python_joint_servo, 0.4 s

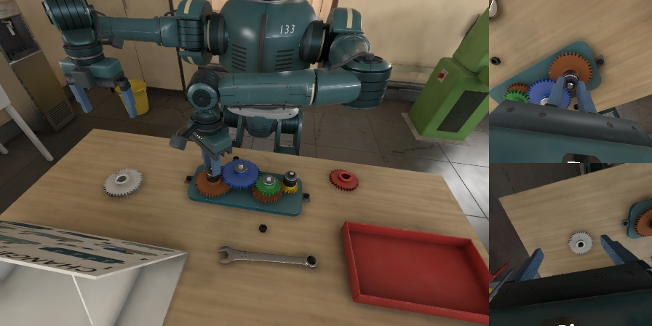R joints 99 76 -79 116 -79 107 -138, 366 -347 182, 0 0 -100, -1 100 0, 110. L joints 95 1 -95 84 -84 86 42, 415 -81 77, 0 0 -100, -65 -76 0, 25. Torso joints 353. Base. Camera 822 56 502, -71 -10 -69, -16 99 3
right.servo_j([1.734, 1.322, -1.372, 2.031, -1.371, 1.876, -2.406])
right.gripper.move(0.110)
left.servo_j([1.661, 0.014, -1.652, 1.472, -1.472, 1.504, 0.737])
left.gripper.move(0.025)
torso.move(0.353)
base.move(0.000, 0.000, 0.000)

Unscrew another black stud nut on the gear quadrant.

left.servo_j([1.640, 0.017, -1.628, 1.473, -1.495, 1.525, -0.176])
